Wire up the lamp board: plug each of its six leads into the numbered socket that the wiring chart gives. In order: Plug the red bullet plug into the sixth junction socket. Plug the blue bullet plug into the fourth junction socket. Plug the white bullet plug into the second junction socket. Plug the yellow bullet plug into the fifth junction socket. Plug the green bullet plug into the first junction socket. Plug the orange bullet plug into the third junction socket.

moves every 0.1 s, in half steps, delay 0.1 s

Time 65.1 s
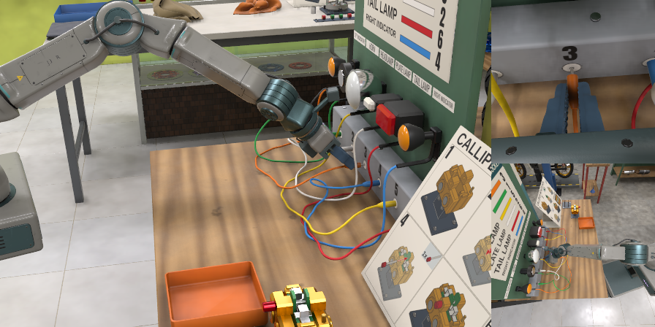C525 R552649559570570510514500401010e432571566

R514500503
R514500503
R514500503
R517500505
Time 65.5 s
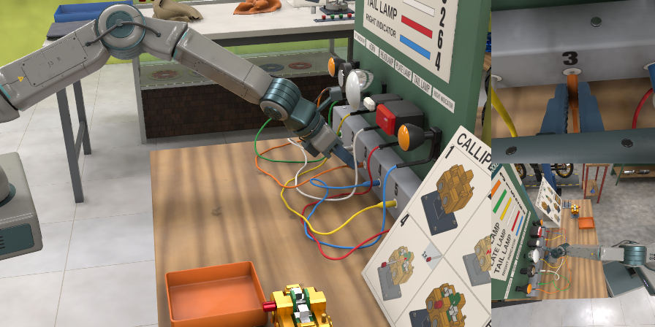C525 R554649559570571510514500401010e433573566

R519500506
R521500505
R515500505501498497500
hold
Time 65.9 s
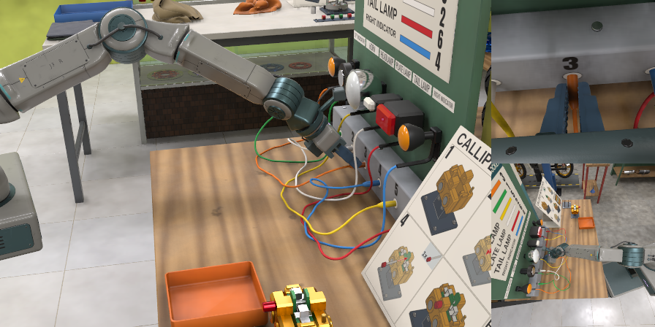C525 R555649559569571510514500401010e434575567

hold
R505498502
R498498501
R496498501
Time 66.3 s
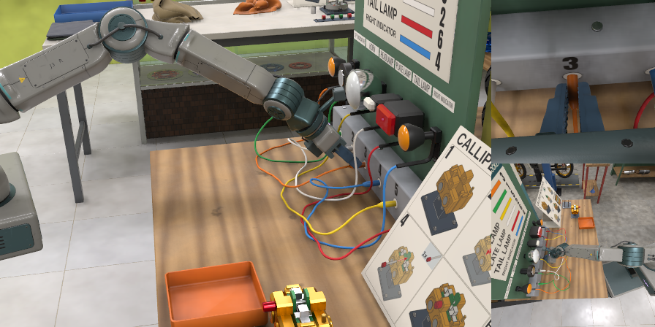C525 R555649559570570510514500401010e434574566

hold
hold
R498498501500500500516
R496496501
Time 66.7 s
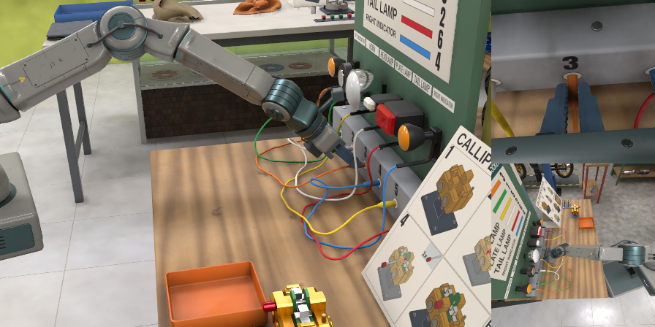C525 R555649559571570510514500401015e434573566

R487484499
R475470496
R459452492
R445438490
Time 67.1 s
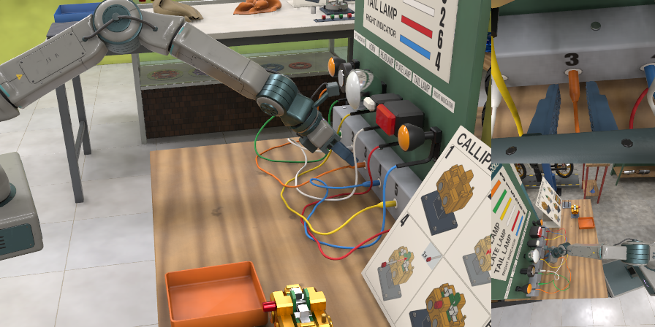C525 R550644559571570510515500401026e430566566

R438428487
R436428487500500500513
R436428487
R436428489501500502521
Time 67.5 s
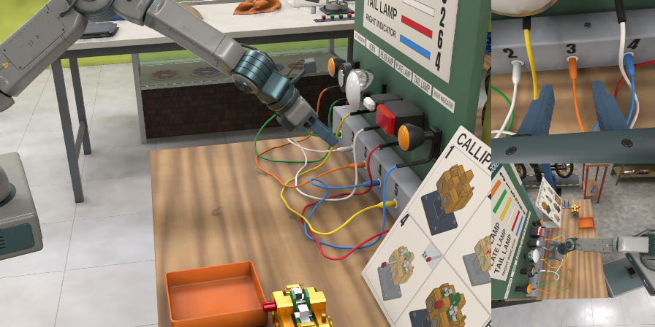C525 R537629556571570510515499401039e418549565

R437430491
R443436491501502502510
R454450491
R468466493
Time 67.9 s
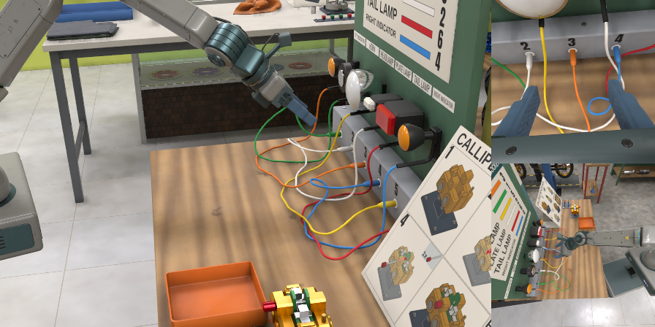C525 R525616555571570510514500401070e406537564

R483484495500500500500
R496494500
hold
hold
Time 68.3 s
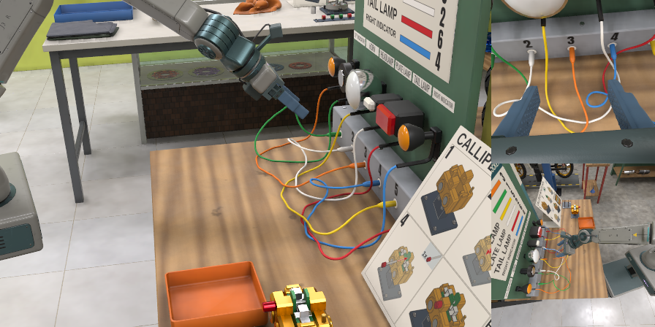C525 R523614555571570510514500401070e403535564

hold
hold
hold
hold
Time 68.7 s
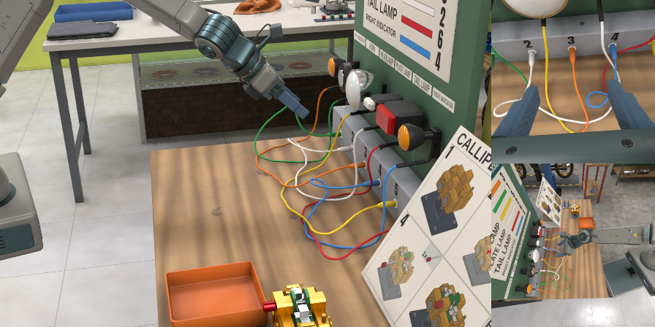C525 R523614555571570510514500401070e403536564

hold
hold
hold
hold
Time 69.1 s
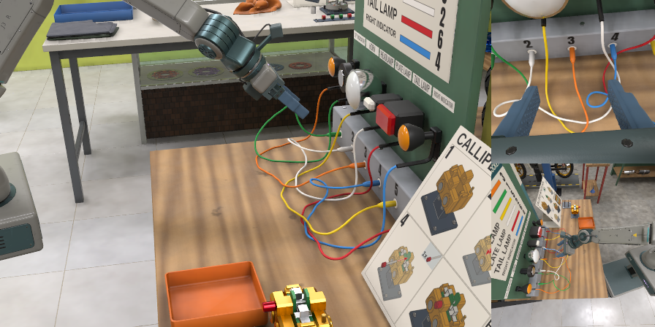C525 R523614555571570510514500401070e403536564

done
